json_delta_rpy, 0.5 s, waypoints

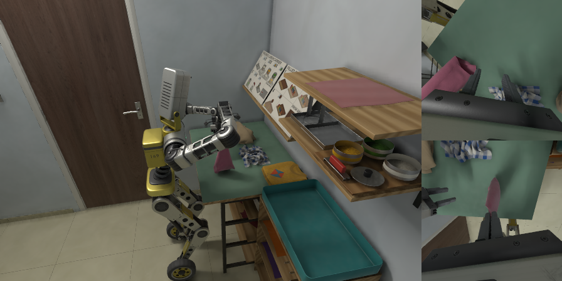R 336 10 1073, 0 13 -99, 21 -97 -13, 2. L 347 220 913, 1 -42 -91, 66 68 -31, 47. Base. Camera 93 -1208 1826, 11 84 -53, 99 -16 -5

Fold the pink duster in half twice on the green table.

{"right": {"position": {"x": 0.3, "y": -60.6, "z": -50.9}, "rotation": {"roll": 5.5, "pitch": 0.8, "yaw": -2.9}, "grip": 0.00}, "left": {"position": {"x": -5.6, "y": -28.9, "z": -6.3}, "rotation": {"roll": 7.0, "pitch": 3.1, "yaw": 11.3}, "grip": 0.39}}
